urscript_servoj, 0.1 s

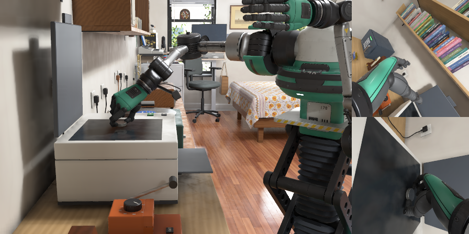R joints 109 83 -116 114 -139 58 -151, 500 -441 199, 8 -51 -85, 99 16 -1, 20, tips 16 23 106, 17 71 107, 6 45 65, -10 42 58, -22 41 52. L joints 39 -1 -19 138 11 -80 96, 459 0 538, 44 -90 -4, -90 -44 -3, 96, tips 15 12 123, 21 -106 124, 4 -106 125, -13 -107 122, -28 -104 102. Torso joints 296. Camera 1217 486 468, -71 -67 -20, -69 73 0
servoj([1.8947, 1.4565, -2.0224, 1.9915, -2.4226, 1.0135, -2.6441]) # right
rq_move(201) # right
set_thumb([0.016, 0.023, 0.106]) # right
set_index([0.017, 0.071, 0.107]) # right
set_middle([0.006, 0.045, 0.065]) # right
set_ring([-0.010, 0.042, 0.058]) # right
set_little([-0.022, 0.041, 0.052]) # right
servoj([0.6778, -0.0146, -0.3376, 2.4086, 0.1854, -1.4011, 1.6678]) # left
rq_move(0) # left
set_thumb([0.015, 0.012, 0.123]) # left
set_index([0.021, -0.106, 0.124]) # left
set_middle([0.004, -0.106, 0.125]) # left
set_ring([-0.013, -0.107, 0.122]) # left
set_little([-0.028, -0.104, 0.102]) # left
set_torso([0.296])

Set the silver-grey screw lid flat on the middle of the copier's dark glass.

servoj([1.8741, 1.4485, -2.0305, 1.9870, -2.4496, 0.9970, -2.6149]) # right
rq_move(210) # right
set_thumb([0.017, 0.025, 0.106]) # right
set_index([0.017, 0.069, 0.107]) # right
set_middle([0.006, 0.044, 0.067]) # right
set_little([-0.021, 0.040, 0.053]) # right
